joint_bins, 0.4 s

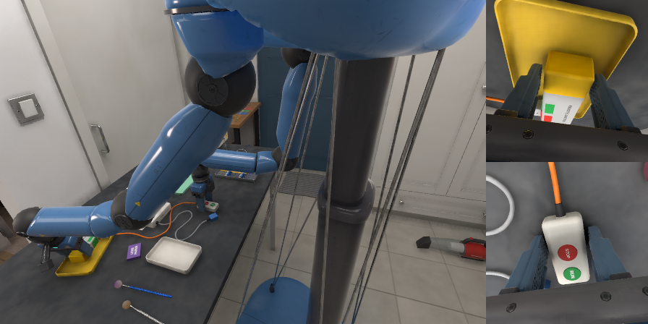R joints -26 0 99 0 -100 -162, 403 -62 817, 0 0 -100, 12 -99 0, 49. L joints 20 34 51 21 -82 -83, 634 332 833, 18 -31 -93, 87 49 0, 57. Torso joints 722. Base. Camera -153 562 1471, 44 -75 -49, -88 -47 -6

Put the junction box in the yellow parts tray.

128 128 148 128 109 128 133 128 123 157 127 105 137 156 128 128 128 128
